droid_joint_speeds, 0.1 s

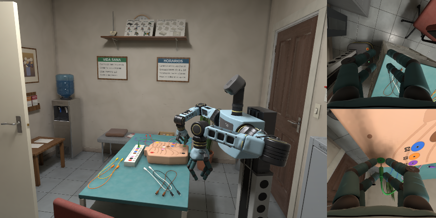R joints 121 86 -129 134 82 -108 81, 286 -384 120, -25 -36 -90, 83 -56 0, 17, tips 18 -16 131, 19 16 131, -19 10 130, -19 -12 130. L joints 132 78 -119 126 -80 99 47, 368 320 211, 0 10 -99, 100 0 0, 23, tips 19 19 131, 19 -20 131, -19 -20 131, -19 19 131. Torso joints 684. Base. Camera 650 1183 693, -12 -97 -19, -99 12 2

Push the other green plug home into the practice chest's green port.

[-0.02, -0.10, -0.01, -0.03, 0.04, 0.06, 0.06, 0.85, 0.000, 0.000, 0.000, 0.000, 0.000, 0.000, 0.000, 0.000, 0.000, 0.000, 0.000, 0.000, 0.00, 0.00, 0.00, 0.00, 0.00, 0.00, 0.00, 0.79, 0.000, 0.000, 0.000, 0.000, 0.000, 0.000, 0.000, 0.000, 0.000, 0.000, 0.000, 0.000, 0.000, 0.000, 0.000, 0.00]
